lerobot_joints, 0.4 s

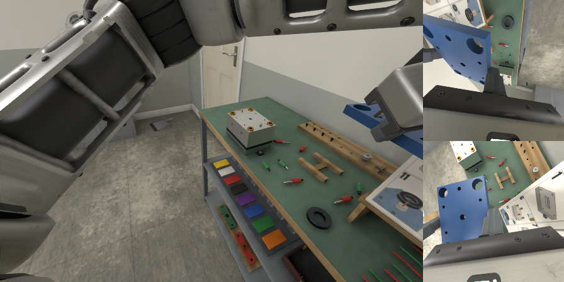R joints 127 60 -102 102 -67 75 8, 476 -221 314, 37 37 -85, 59 -80 -9, 0. L joints 116 -4 -80 93 80 -101 123, 400 -103 312, 59 0 -81, -38 88 -27, 0. Torso joints 396. Base. Head 24 36. Camera 120 35 444, 73 33 -59, 41 -91 0
{"right_j1.pos": 126.7, "right_j2.pos": 60.3, "right_j3.pos": -101.7, "right_j4.pos": 101.7, "right_j5.pos": -66.7, "right_j6.pos": 74.6, "right_j7.pos": 7.8, "right_grip.pos": 0, "left_j1.pos": 116.0, "left_j2.pos": -4.2, "left_j3.pos": -79.7, "left_j4.pos": 92.9, "left_j5.pos": 80.5, "left_j6.pos": -101.5, "left_j7.pos": 123.1, "left_grip.pos": 0, "t1.pos": 395.8, "forward.pos": 0.0, "left.pos": 0.0, "turn_left.pos": 0.0, "pan.pos": 24.1, "tilt.pos": 36.4}

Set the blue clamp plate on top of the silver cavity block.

{"right_j1.pos": 126.8, "right_j2.pos": 60.3, "right_j3.pos": -101.3, "right_j4.pos": 101.9, "right_j5.pos": -65.7, "right_j6.pos": 74.4, "right_j7.pos": 7.7, "right_grip.pos": 0, "left_j1.pos": 116.1, "left_j2.pos": -4.2, "left_j3.pos": -79.6, "left_j4.pos": 93.1, "left_j5.pos": 79.9, "left_j6.pos": -100.9, "left_j7.pos": 123.2, "left_grip.pos": 5, "t1.pos": 396.0, "forward.pos": 6.5, "left.pos": 0.0, "turn_left.pos": 1.3, "pan.pos": 24.1, "tilt.pos": 36.4}
